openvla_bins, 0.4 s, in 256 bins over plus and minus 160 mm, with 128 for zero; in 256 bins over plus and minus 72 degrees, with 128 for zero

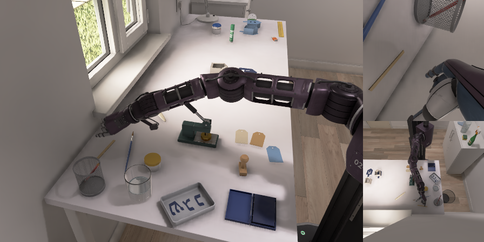R -256 22 1031, -55 4 83, -68 56 -48, 61, tips 13 -11 103, 13 89 104, 6 37 62, -8 33 55, -18 32 49. Camera 737, -1 -80 -60

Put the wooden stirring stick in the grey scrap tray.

128 152 146 128 128 128 192 128 128 128 128 128 128 128 128 128 128 128 128 128 128 128
